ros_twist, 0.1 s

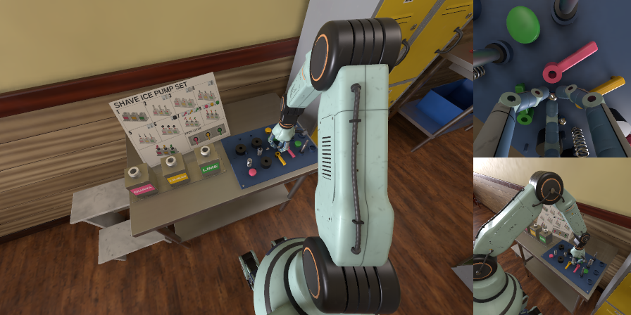R 445 -188 16, 0 0 -100, -51 86 -1, 13, tips 0 -14 147, 13 7 147, -13 7 147. Base. Head -21 57. Camera 38 185 703, 51 -20 -84, -36 -93 0

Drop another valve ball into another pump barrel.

twist: {linear: {x: 0.000, y: 0.000, z: 0.006}, angular: {x: 0.00, y: 0.00, z: 0.00}}
gripper: {position: 0.000}
thumb: {thumb_x: 0.000, thumb_y: 0.030, thumb_z: -0.017}
index: {index_x: -0.036, index_y: -0.021, index_z: -0.022}
middle: {middle_x: 0.036, middle_y: -0.020, middle_z: -0.022}
cmd_vel: {linear: {x: 0.000, y: 0.000}, angular: {z: 0.00}}
head: {pan: 0.00, tilt: 0.00}
